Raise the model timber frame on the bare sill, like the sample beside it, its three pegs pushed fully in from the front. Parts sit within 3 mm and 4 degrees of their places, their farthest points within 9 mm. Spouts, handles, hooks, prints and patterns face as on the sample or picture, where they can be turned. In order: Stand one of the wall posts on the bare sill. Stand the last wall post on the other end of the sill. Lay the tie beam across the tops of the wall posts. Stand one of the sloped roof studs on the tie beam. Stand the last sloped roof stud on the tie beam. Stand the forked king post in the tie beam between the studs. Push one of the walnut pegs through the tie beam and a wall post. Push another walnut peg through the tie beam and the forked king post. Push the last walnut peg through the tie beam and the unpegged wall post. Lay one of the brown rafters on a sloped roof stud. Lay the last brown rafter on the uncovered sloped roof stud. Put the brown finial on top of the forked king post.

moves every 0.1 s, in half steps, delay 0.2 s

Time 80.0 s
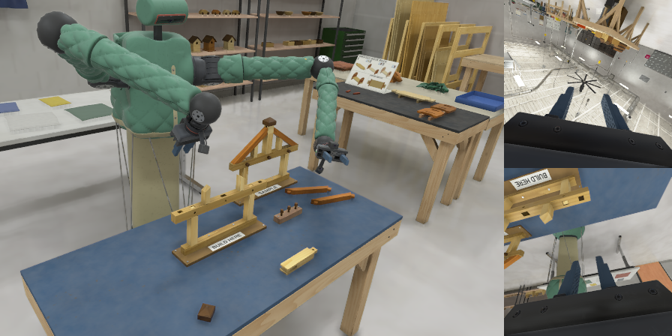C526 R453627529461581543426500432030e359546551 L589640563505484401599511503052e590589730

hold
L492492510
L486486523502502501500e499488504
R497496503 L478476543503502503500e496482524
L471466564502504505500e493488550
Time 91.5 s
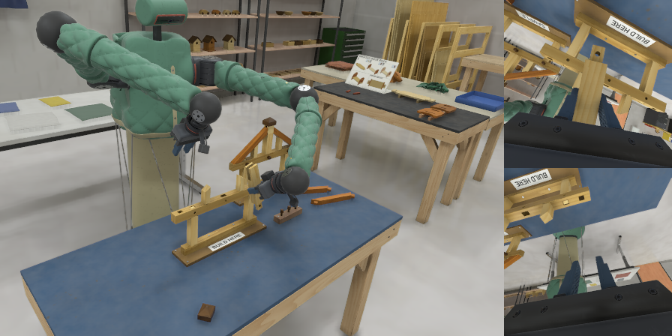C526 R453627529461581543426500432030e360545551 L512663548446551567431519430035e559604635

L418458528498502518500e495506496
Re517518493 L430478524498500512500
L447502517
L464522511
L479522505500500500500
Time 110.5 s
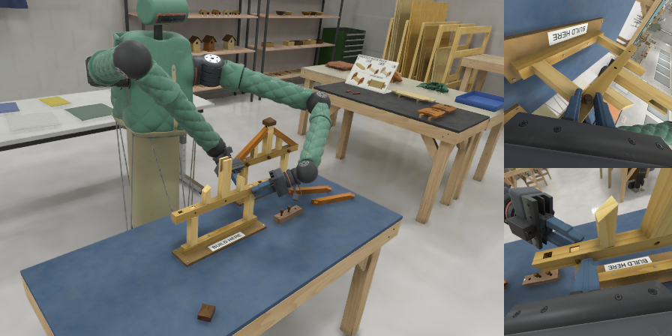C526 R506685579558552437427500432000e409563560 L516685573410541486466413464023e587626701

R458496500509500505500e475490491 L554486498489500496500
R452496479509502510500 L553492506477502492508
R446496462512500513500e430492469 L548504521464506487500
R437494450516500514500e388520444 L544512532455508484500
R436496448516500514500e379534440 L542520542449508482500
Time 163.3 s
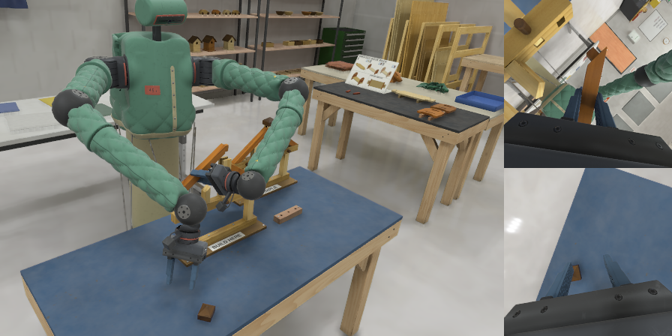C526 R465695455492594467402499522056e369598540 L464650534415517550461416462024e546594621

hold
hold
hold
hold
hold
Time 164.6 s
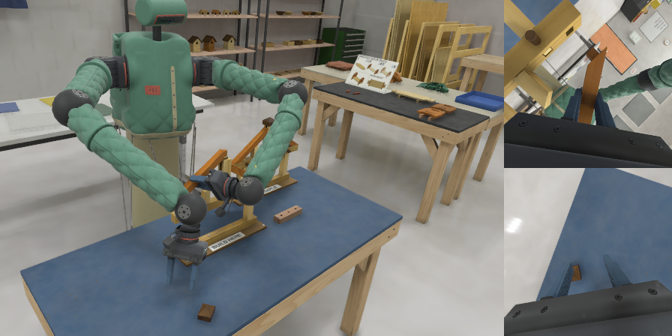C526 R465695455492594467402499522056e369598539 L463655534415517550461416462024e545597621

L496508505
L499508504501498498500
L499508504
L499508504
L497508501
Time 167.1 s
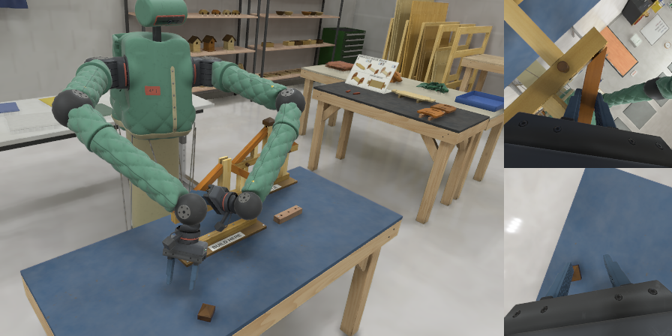C526 R465695455492594467402499522056e369598539 L463669535415519549459417462024e544604619

L499508504498500499500
L499512504
L499516504
R499498502 L499498502500500500500
hold
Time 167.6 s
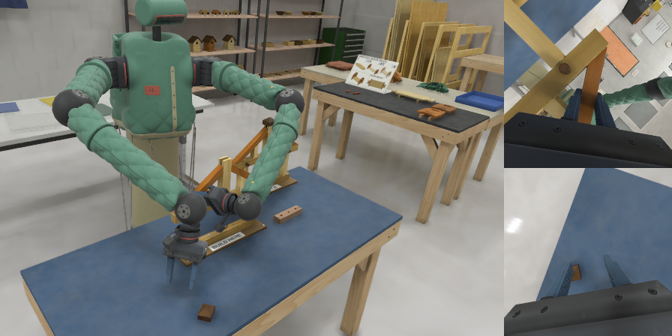C526 R465695455492594467402499522056e369598540 L463670535415519549460417463024e543605619

hold
hold
hold
hold
hold
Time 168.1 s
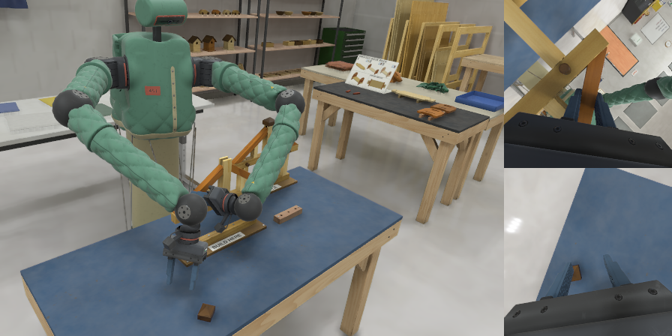C526 R465695455492594467402499522056e369598540 L463670535415518549460417462024e544605619

L499496504
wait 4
L499496504
hold
hold
hold
L499496504500500500510
L499496504500500500509
hold
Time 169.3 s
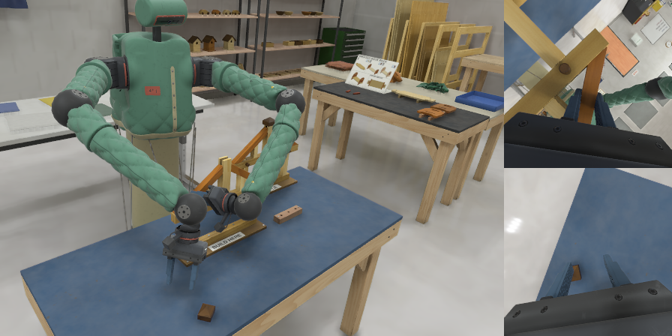C526 R465695455492594467402499522056e369598539 L463670535415519549460417463024e544605619

hold
R501500504 L503498499
R506506506 L510498495
R518514510 L521494488
R534524518 L538490482
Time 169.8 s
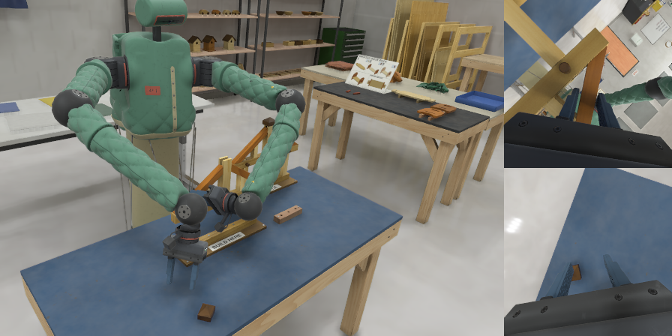C526 R466695456492594467402499522056e369598540 L463670535415519549460417463033e544605619

R548534527 L550488484
R556538533 L560486498
R558536533 L565486519e509510510
R547532529 L576486544e526502522
R533530520 L579484564e541496540
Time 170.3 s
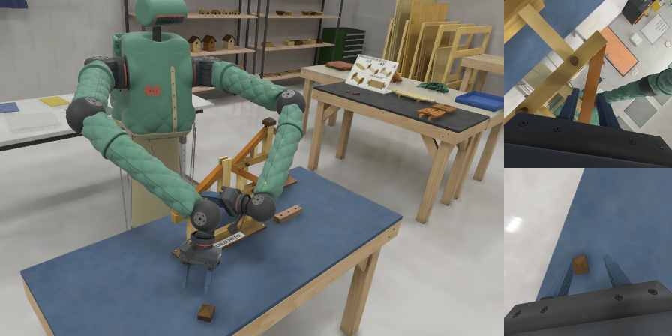C526 R477704461492594467402499522056e378604541 L475668532415519549460417462033e545606620

R520532509 L585484577e553500555
R509536503 L588486582e553498561
R501528498 L590488582e549500560
R496516499 L588484582e545494560
L586484581e541496559
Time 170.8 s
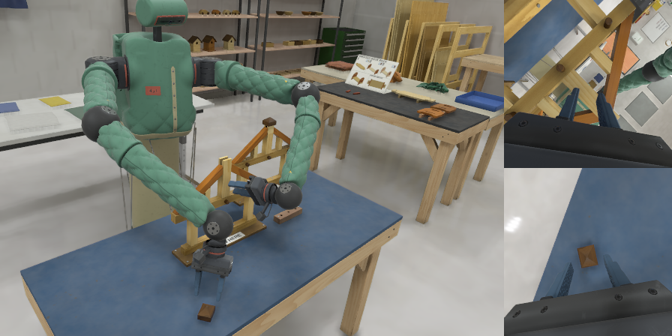C526 R484713464492594467403499522056e387611544 L497665549415519549460416463033e560600635

L588484582e538496560
L589484584498502499500
L586486581
L582486575e528508554
L572488568e520502545
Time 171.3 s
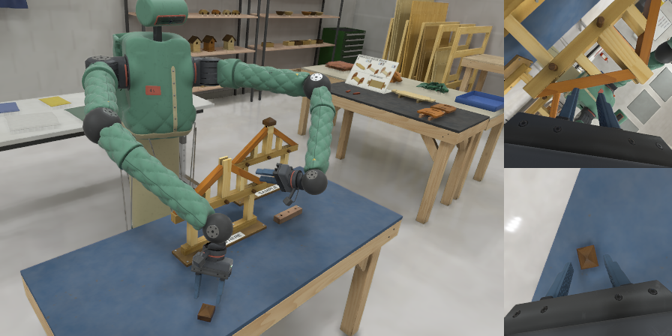C526 R484715464492594467402499522056e387613545 L521662570415519549460416463033e574596657

L559488557e514504532
R497496501 L545488541e508508520
L529492527e501510503
L516494516
hold
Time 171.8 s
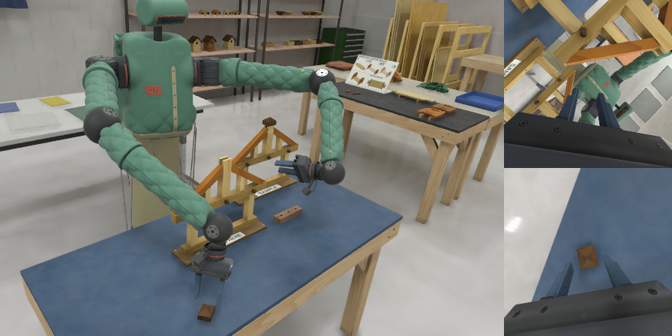C526 R484715463492594467402499522056e387613545 L537660584415519549460416463033e582594673

hold
hold
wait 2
L496496501
hold
hold
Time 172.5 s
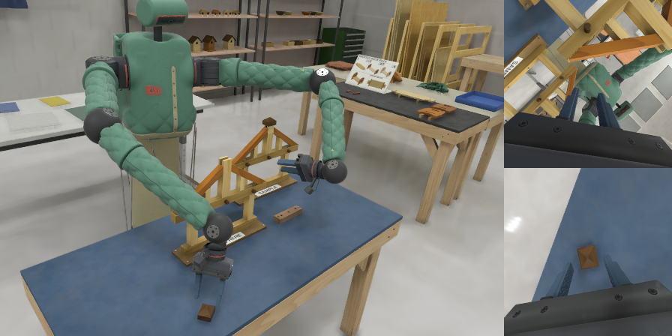C526 R484715464492594467402499522056e388613545 L539659586415519549460416463033e582594675

hold
R497504501
R496512499
R496524494
R495534490498500499500
R496536492
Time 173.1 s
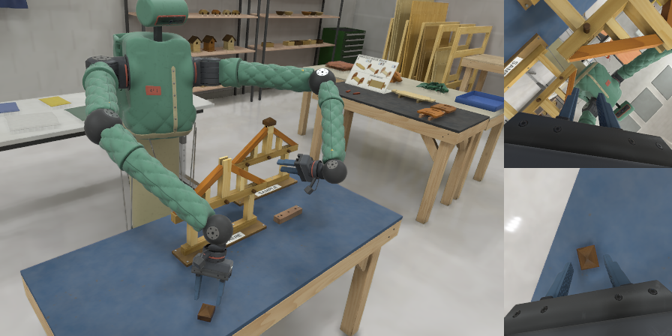C526 R484717463492594467402499522056e388614545 L539659586415519550459416463033e582594675

R495528496
R496518499
R496510501
R497502501
hold
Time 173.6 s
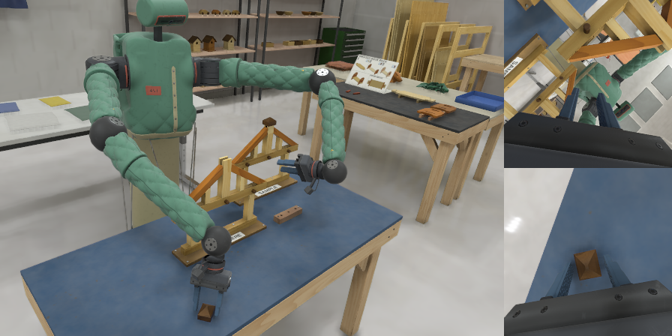C526 R483725461492594467402499522056e391621547 L539659586415519550460416463033e582594675

hold
R497494501501500498460
R497494501501500498460
R495496502500500500460
R497496503
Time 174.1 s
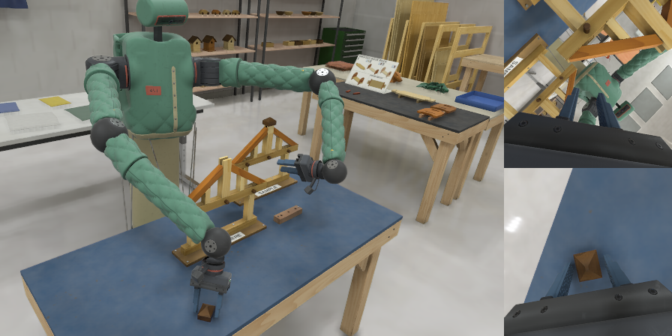C526 R483726461492594467402500522056e391622547 L539659586415519550460416463033e582594675

R497496503498500499461
hold
hold
hold
hold
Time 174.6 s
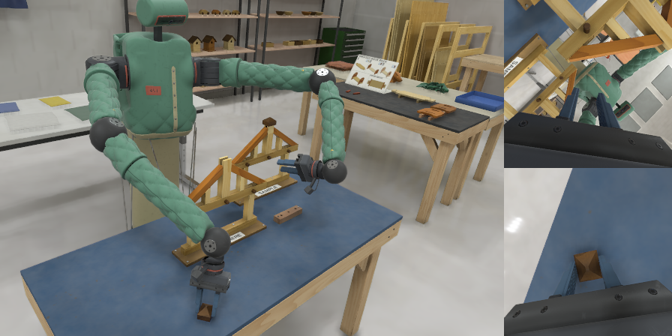C526 R483726461492594466402500522039e391622547 L539659586415519549460416463033e582594675

hold
R497486501
R499474502500500500500
R499454504
R497436509
R497410516500504500500
R497394527502506501500
R500388542503510499500e499440496
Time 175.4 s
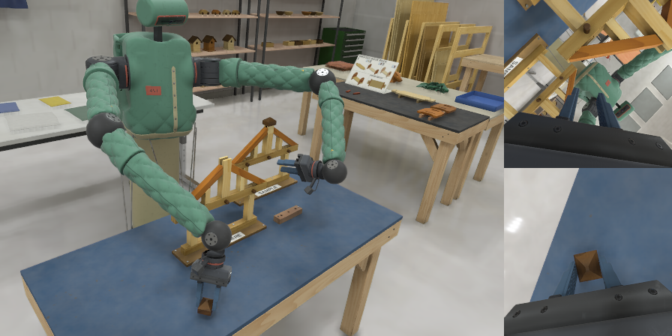C526 R483718462492594466402500522039e388616545 L539659586415519550460416463033e582594675

R501390558503512499500
R501392570502514501500
R502398579502516501500
R502402584502516501500
R501404587504516501500
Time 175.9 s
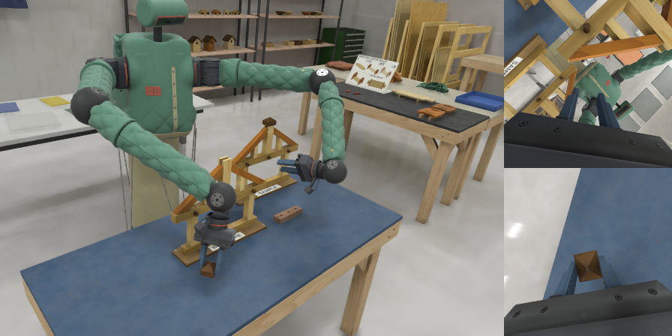C526 R484691473490594468405500530039e380594542 L539659586415519549460416463033e582594675

R502406592504516501500
R501408594502516501500
R502410596502516501500
R502410598502516501500e512450515
R502414598502516501500e516452516
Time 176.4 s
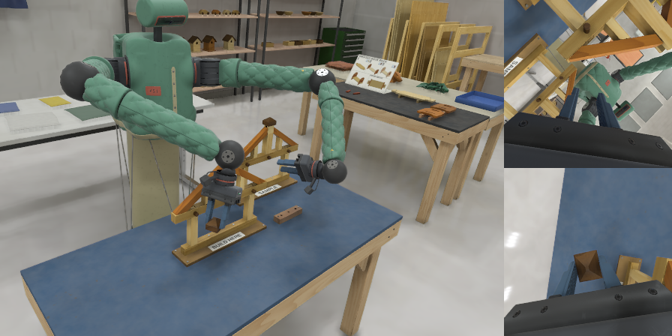C526 R485667496485594470410500543039e374576544 L539659586415519550460416463033e582594675

R503414601502516501500e517454517
R503418601502516501500e519460517
R502420598502516501500e521462518
R502422603502518501500e524462521
R501426604502520501500
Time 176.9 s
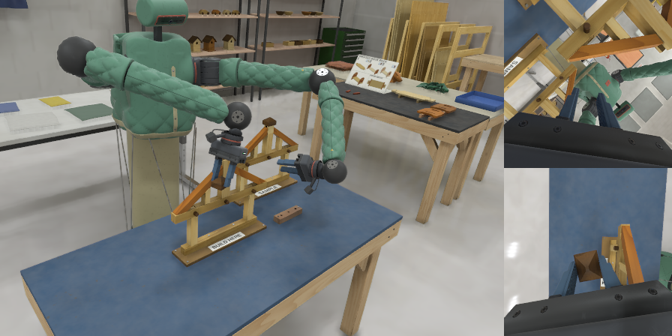C526 R486645521481594473417500555039e373559548 L539659586415519550460416463033e582594675

R502438598501520503500
R502456585501518503500
R502480573501514503500
R499502557500512500500
R497526539500508500500
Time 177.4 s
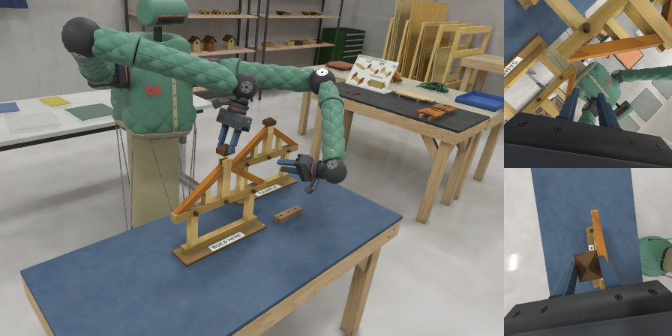C526 R487630543477594476426499567039e376548554 L539659586415519550460416463033e582594675

R498540525500506500500
R497540514
R497526508
R497510503
hold
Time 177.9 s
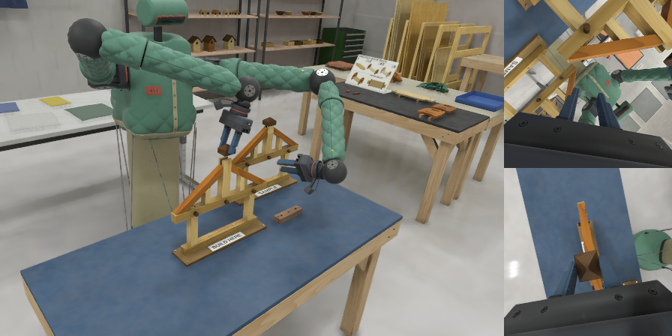C526 R488636555474594478432498573039e379549554 L539659586415519550460416463033e582594675

hold
hold
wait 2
R496496499
hold
hold
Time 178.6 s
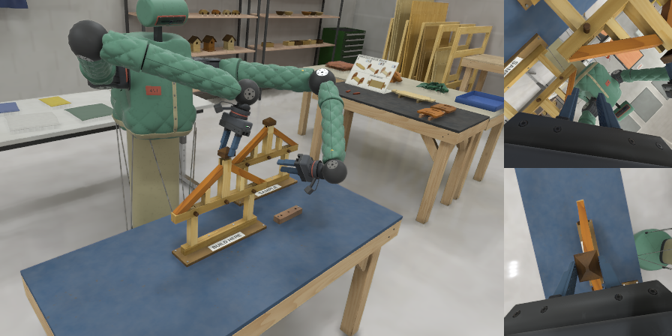C526 R488637555474594478432498573039e380550554 L539659586415519549460416463033e582594675

hold
R497498503
R494502504498500499500
R492506504
R492508504498502499500
R495508502498502499500
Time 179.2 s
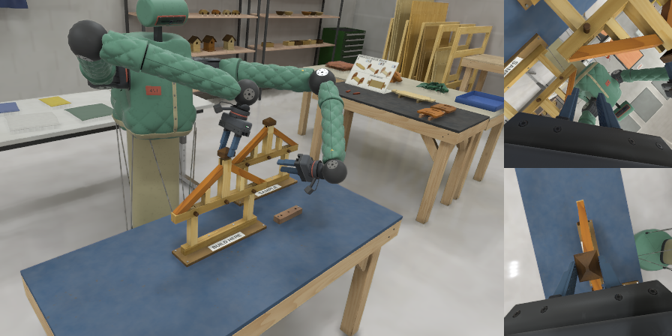C526 R487638555474594478432499573039e380550554 L539659586415519550460416463033e582594675

R497508503
R497506503
R497508503
R497506501
R496506501
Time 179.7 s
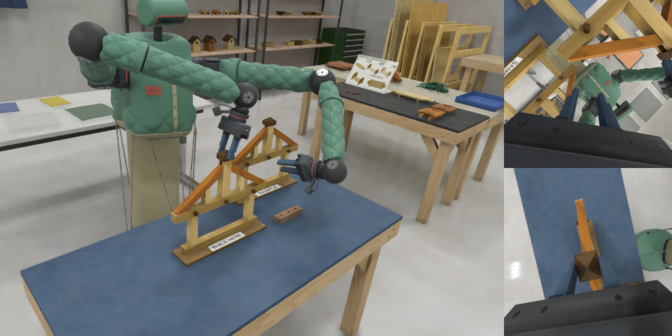C526 R487641555474594477432500574039e380551553 L539659586415519550460416463033e582594675

R496504501499500497500
R496504501
R496504501
R496506501
R496508501
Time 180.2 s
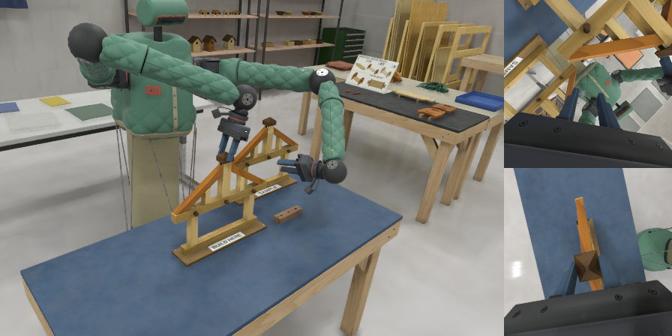C526 R487643555475594477432501574039e379552553 L539659586415519549460416463033e582594675

R496510501
R496514501
R496518501
R498498499
hold
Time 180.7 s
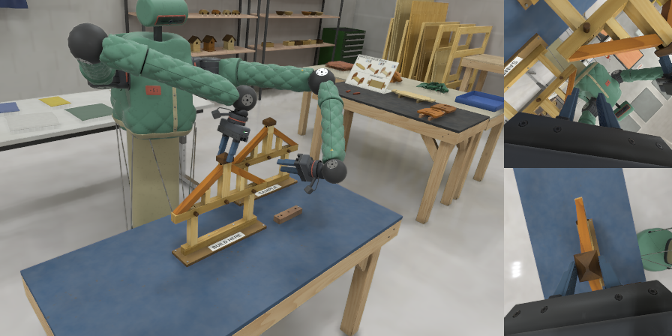C526 R486643555475594477432500574039e380552553 L539659586415519549459416463033e582594675

hold
R495498502
hold
hold
R496498501500500500510
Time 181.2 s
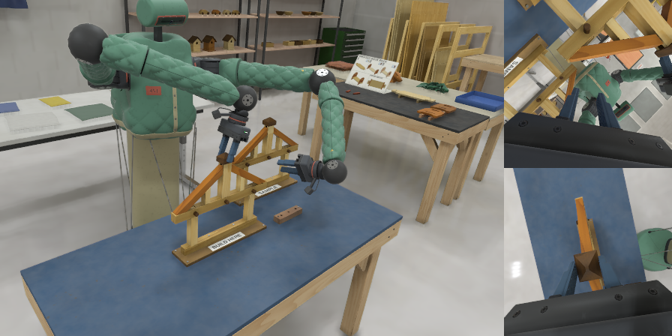C526 R487643555475594477432500574039e380552553 L539659586415519550460416463033e582594675

R497498501500500500509
hold
hold
hold
R497490503
R501482504
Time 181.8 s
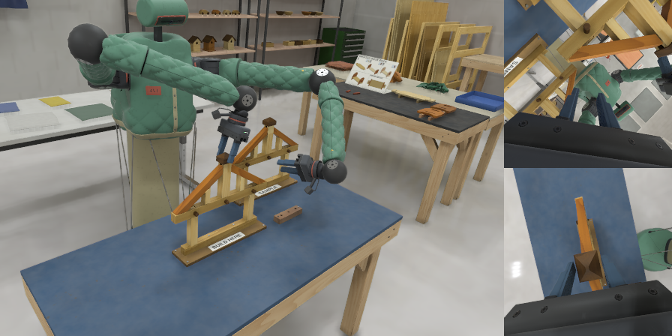C526 R487643555475594477432500574048e380552553 L539659586415519550460416463033e582594675

R506466508
R510448514500500500540 L497496501500500500540
R509432522500500500540 L497496503500500500540
R503426529500500500540 L497496503500500500540
R492424540500500500540 L497496503500500500540
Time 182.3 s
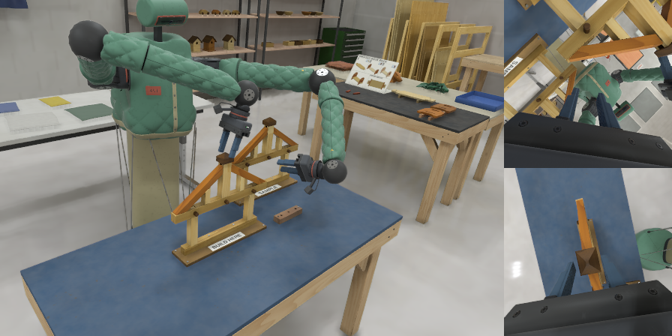C526 R488637557475594477432500574048e380549554 L539659586415519550460416463033e582594675

R485418550 L496496501500500500538
R480424552
R479436548
R480456540
R486476527
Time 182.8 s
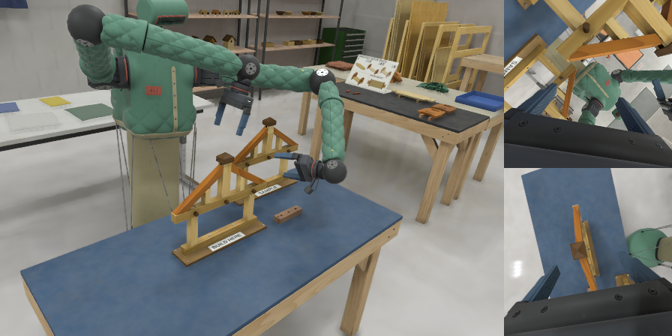C526 R487618567475594476432501574110e378539559 L539659586415519550460416463109e582594675

R492490516
hold
L497498501
R495498502
hold
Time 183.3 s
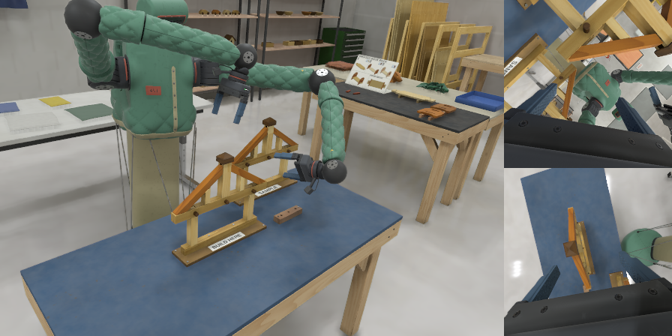C526 R484612573475594477432500574110e376535560 L539659586415519550460416463109e582594675

hold
R497496501
hold
hold
L497496501
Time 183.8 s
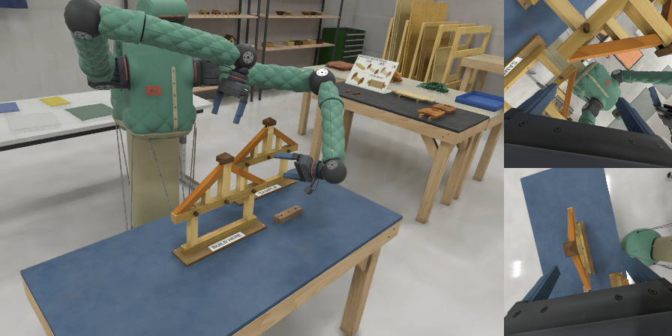C526 R484612573475594477432500574110e376535560 L539659586415519550460416463109e582594675

hold
hold
hold
hold
hold
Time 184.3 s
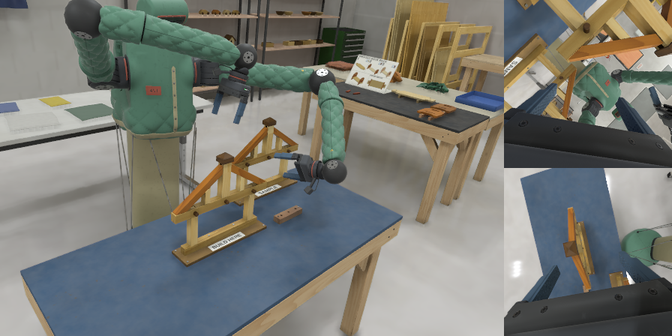C526 R484612573475594477432500574110e376535560 L539659586415519550460416463109e582594675

done
